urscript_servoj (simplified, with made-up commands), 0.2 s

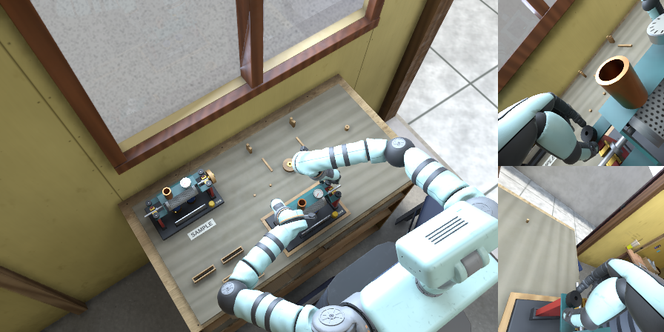R joints 71 22 -82 66 135 -141 -120, 440 -127 152, 0 0 -100, -58 -81 0, 16, tips 13 19 104, 13 59 105, 5 36 62. L joints 50 40 -71 109 49 -89 103, 444 88 151, 0 0 -100, -99 10 0, 15, tips 12 -20 104, 13 -59 106, 5 -36 62. Torso joints 384. Base. Camera 50 435 1609, 37 -22 -90, -56 -83 -3
right: servoj([1.2379, 0.3837, -1.4291, 1.1587, 2.3633, -2.4562, -2.1000])
right: rq_move(204)
right: set_thumb([0.013, 0.019, 0.104])
right: set_index([0.013, 0.059, 0.105])
right: set_middle([0.005, 0.036, 0.062])
left: servoj([0.8758, 0.7059, -1.2317, 1.9103, 0.8520, -1.5503, 1.8000])
left: rq_move(207)
left: set_thumb([0.012, -0.020, 0.104])
left: set_index([0.013, -0.059, 0.106])
left: set_middle([0.005, -0.036, 0.062])
set_torso([0.384])
set_base([0.000, 0.000, 0.0000])

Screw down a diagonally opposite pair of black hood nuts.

right: servoj([1.2355, 0.3843, -1.4280, 1.1603, 2.3575, -2.4577, -2.1059])
right: rq_move(223)
right: set_thumb([0.013, 0.024, 0.104])
right: set_index([0.013, 0.055, 0.105])
left: servoj([0.8745, 0.7023, -1.2303, 1.9082, 0.8535, -1.5588, 1.8085])
left: rq_move(228)
left: set_thumb([0.012, -0.024, 0.104])
left: set_index([0.013, -0.052, 0.105])
left: set_middle([0.005, -0.037, 0.062])
set_base([0.000, 0.000, -0.0004])
